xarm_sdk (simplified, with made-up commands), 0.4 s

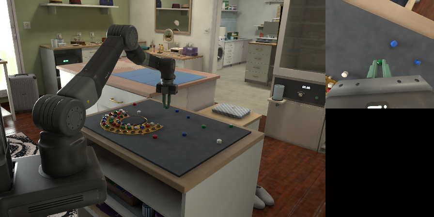R 622 435 57, 0 0 -100, 74 -67 0, 14. Base. Camera 40 -846 533, 38 86 -33, 92 -39 2
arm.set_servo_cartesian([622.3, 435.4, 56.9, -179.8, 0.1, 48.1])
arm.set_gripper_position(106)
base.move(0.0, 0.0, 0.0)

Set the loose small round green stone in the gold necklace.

arm.set_servo_cartesian([548.7, 386.9, 70.5, -179.8, 0.0, 46.9])
arm.set_gripper_position(0)
base.move(0.1, -0.1, 0.0)
